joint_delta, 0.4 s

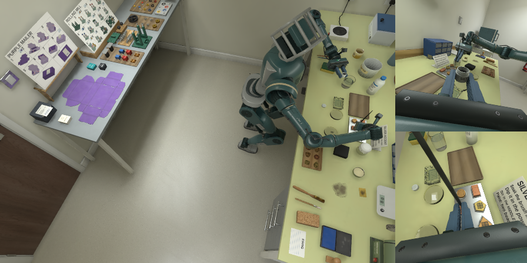R joints 76 47 -66 75 -64 81 115, 548 -194 894, 0 69 -72, 100 0 1, 5. L joints 86 75 -98 135 -137 -6 -143, 401 85 975, 43 -90 -6, -90 -43 0, 24. Torso joints 268. Base. Camera -57 -1132 2184, -22 42 -88, 94 32 -8

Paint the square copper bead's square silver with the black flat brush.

R507499501508501502512496 L500500500500500500500476 B500500500
